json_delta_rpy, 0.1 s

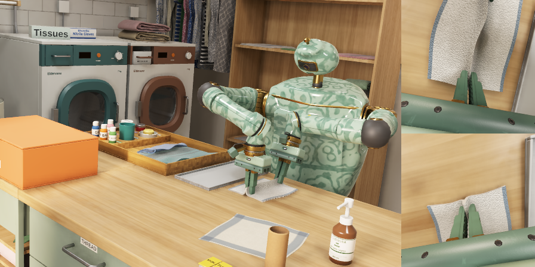R 546 -45 16, 1 0 -100, -24 -97 -1, 5. L 396 -8 23, 34 -8 -94, -22 -97 0, 5. Base. Camera 1981 562 545, -85 -48 -22, -50 86 8

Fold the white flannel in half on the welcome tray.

{"right": {"position": {"x": 0.5, "y": 0.2, "z": 3.5}}, "left": {"position": {"x": 0.1, "y": 0.0, "z": 3.9}}}
